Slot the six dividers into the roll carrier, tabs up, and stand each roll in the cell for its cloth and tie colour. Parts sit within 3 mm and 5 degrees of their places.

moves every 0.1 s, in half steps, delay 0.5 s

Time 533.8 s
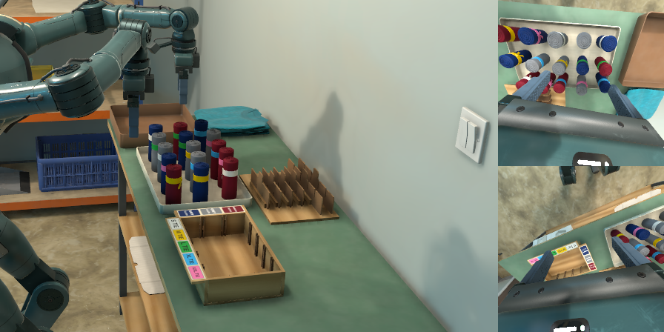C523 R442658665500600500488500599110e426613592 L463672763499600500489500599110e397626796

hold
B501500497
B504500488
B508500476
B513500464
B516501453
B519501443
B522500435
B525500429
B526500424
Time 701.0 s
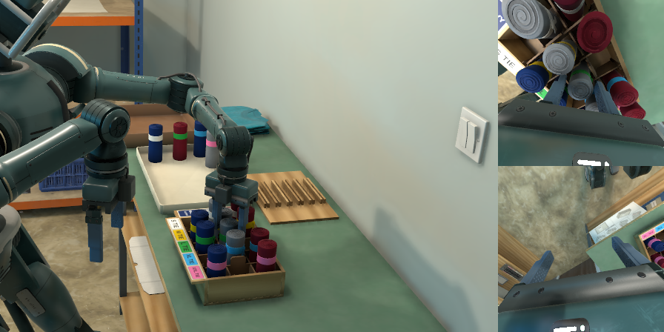C523 R448661536500600500512500599110e396626485 L500705632500600500586500450054e469647700

L498460499
L500440500
L500430506
L497446531
L493474563
L492494591e467494575
L492498607e455490588
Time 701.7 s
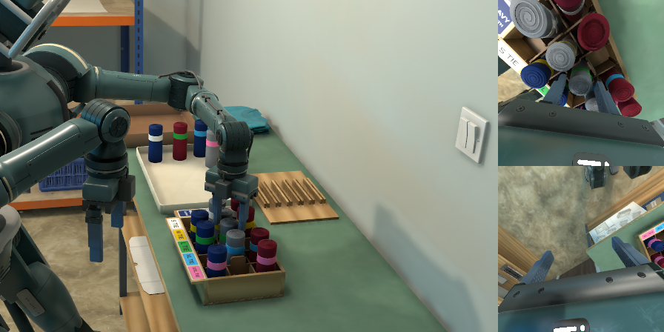C523 R449661536500600500512500599110e396626485 L500698632500600500586500450054e469644700

L491500614
L491500614
L491498614
L490500616
L490500616
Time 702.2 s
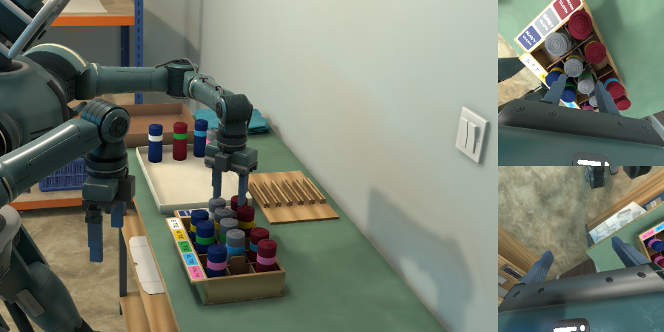C523 R449660536500600500512500599110e396626485 L499690646500600500586500450054e463640715

L491500614
L491500614e428490552
L491500614e429490545
L492500615e432492539
L491502617e438492531
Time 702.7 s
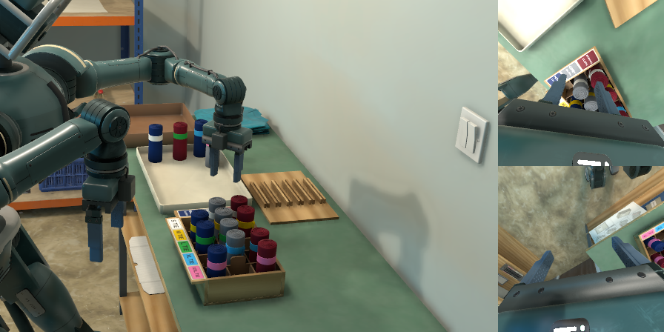C523 R449661536500600500512500599110e396627486 L495690680500600500586500450054e445640735

L491502614
L491502614
L491502614
L490502616
L491502614
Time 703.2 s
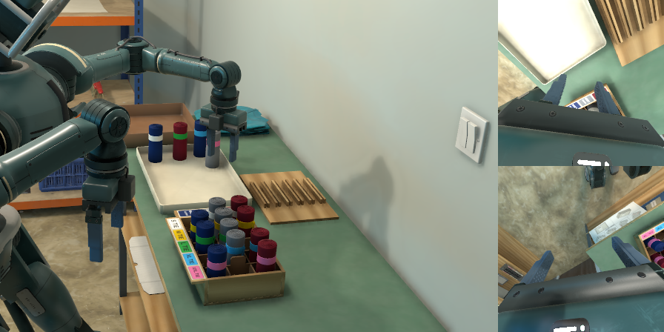C523 R449661536500600500512500599110e396626485 L493690707500600500586500450054e427638746

L489504613
L491506614501500498500
L489508613
L492512604
L492516588
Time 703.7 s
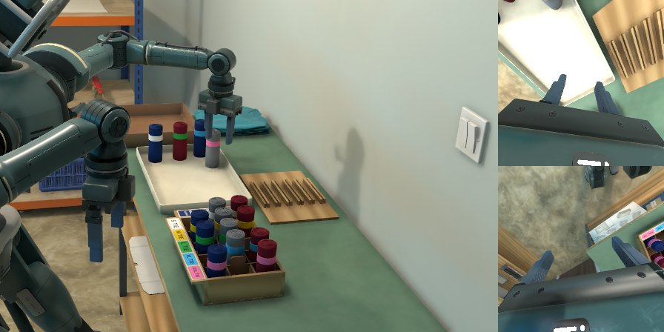C523 R449661536500600500512500599110e396626485 L490691737500600500586500450054e415637750

L495518557
L499518528
L501514508
L500510503
hold
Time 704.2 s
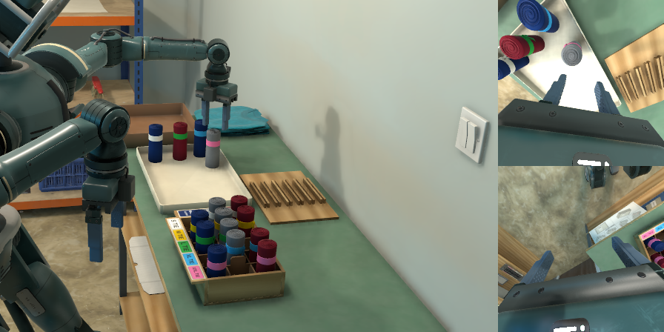C523 R448661536500600500512500599110e396626485 L487693766500600500586500450054e414637750

hold
hold
L499512502
L499526502
L499534502
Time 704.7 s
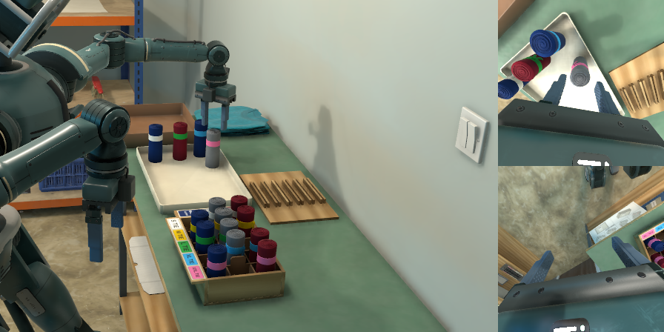C523 R449661536500600500512500599110e396626485 L486696772500600500586500450054e415637750

L500534500
L500526500
L500516500
L500508500
hold
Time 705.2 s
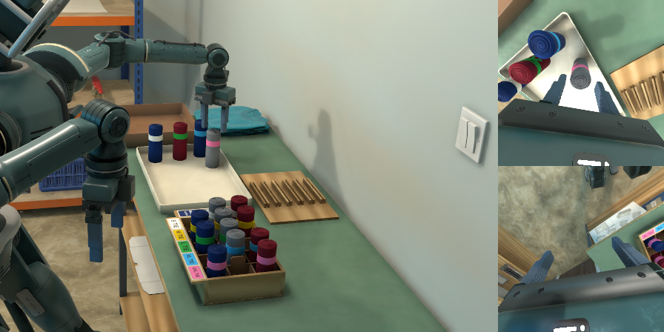C523 R449661536500600500512500599110e396626485 L486700772500600500586500450054e415638750

L500500500
L500500500500500500478
hold
hold
hold
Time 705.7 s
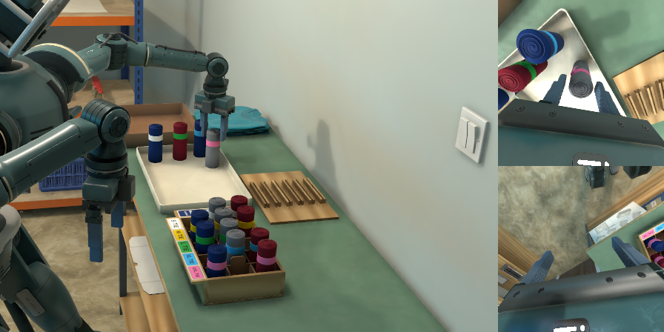C523 R449661536500600500512500599110e396626485 L486705772500600500586500450054e415638750

L500496500
L501480498
L501460493
L503436476
L504418456
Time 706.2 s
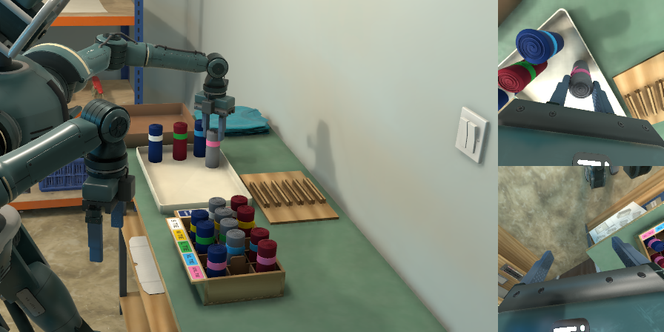C523 R449661536500600500512500599110e396626485 L486705772500600500586500450040e415638750

L507418434
L510430413
L513444400
L513454394
L512462391
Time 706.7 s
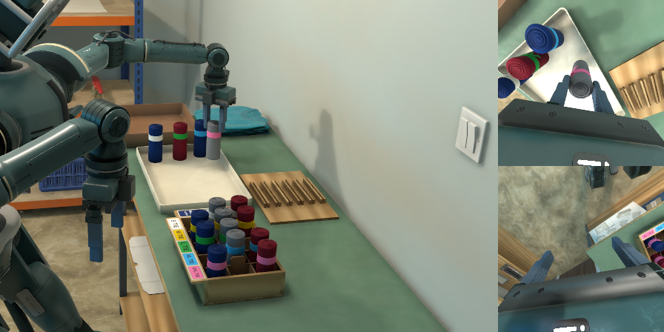C523 R449661536500600500512500599110e396626485 L487693767500600500586500450040e413637750

L512470389
Re499500502 L515476386e540494487
L513478384
L513480384
L512486386499500502500
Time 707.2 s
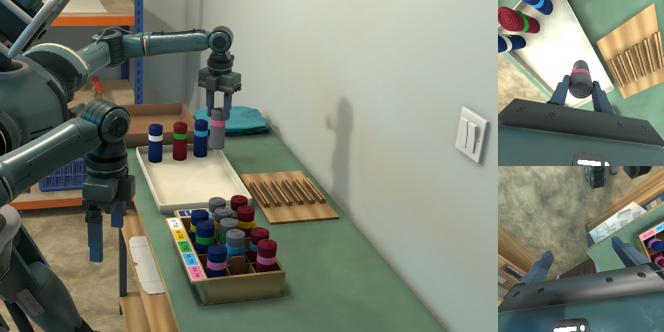C523 R449661536500600500512500599110e396626485 L490678742500600501587500450040e416636750

L513488384
L513490384
L513492384
L513494384
L513494384e567488444
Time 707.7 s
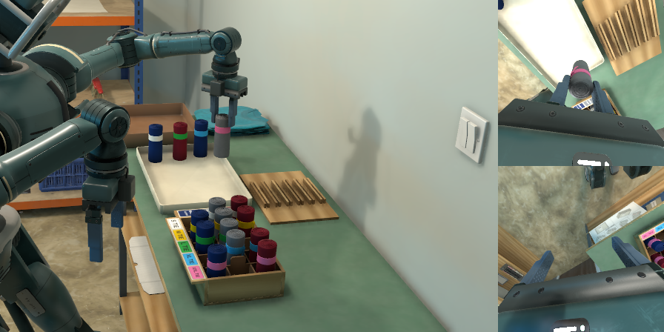C523 R448660536500600500512500599110e396626486 L494673712500600501587500450040e429635745

L513496384e567488439
L513496387
L512498386
L513500384
L513498384
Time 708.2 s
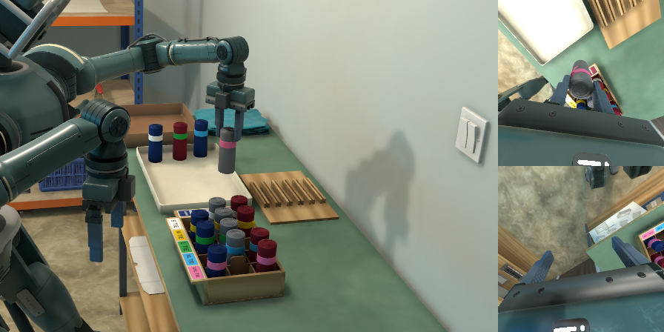C523 R449661536500600500512500599110e396626486 L498671681500600501586500450040e447634733

L513500384
L512502386500500500500e542486404
L512502386
L513500384
L513502384
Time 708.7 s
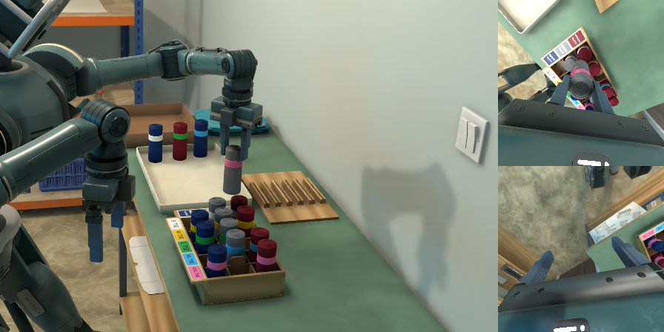C523 R449661536500600500512500599110e396626486 L502670651500600500587500450040e464633713

L512506389
L511514409
L509524431
L506546463
L502562489e501526496
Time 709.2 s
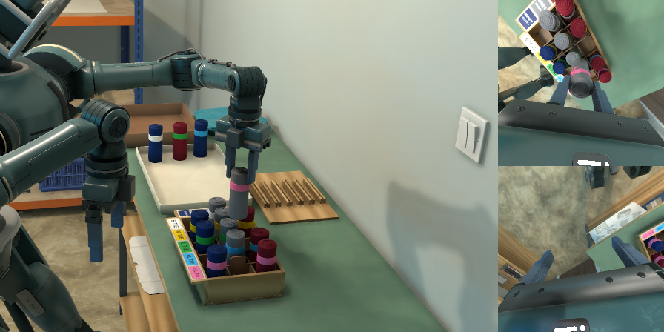C523 R449660536500600500512500599110e396626486 L505671620499600501587501450040e473630685

L502558501
L500536503
L500520500
L500510500
L500504500
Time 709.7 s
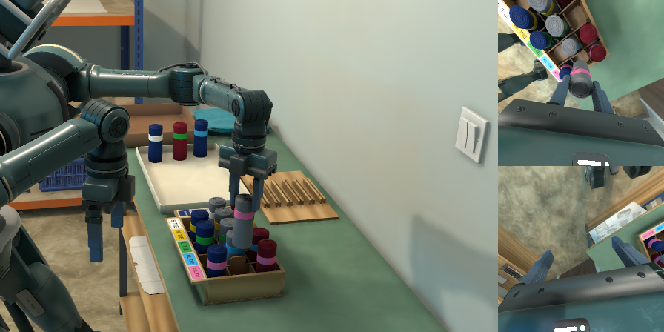C523 R449661535500600500512500599110e396626486 L507680605500600501586500450040e474634671

hold
hold
L502512501
L503526503
L503548503
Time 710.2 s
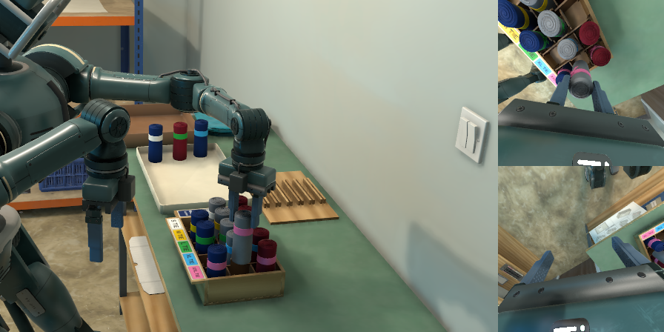C523 R449661536500600500512500599110e396626486 L507686605500600500586500450040e474637672

L502564501
L502568501
L502560501
L500542500
L500528500
L500514500501500498500
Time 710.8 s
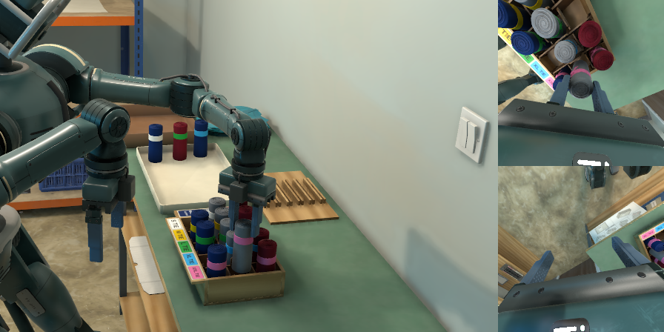C523 R449661536500600500512500599110e396626486 L508697606500600500586501450040e474642672

hold
hold
hold
L500504500500500500514
hold
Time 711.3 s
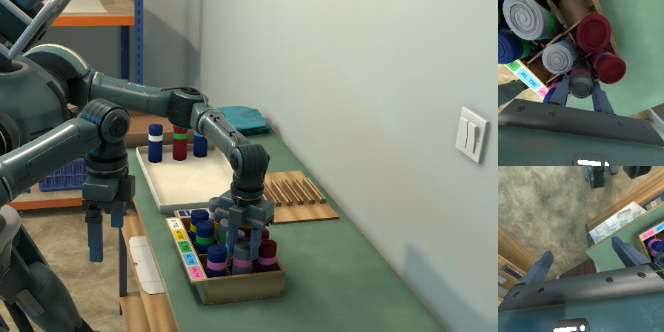C523 R448660536500600500512500599110e396626486 L508705605500600501586500450040e473647672

L500502500
hold
hold
hold
L502490501e502488501
L500472500e502476504
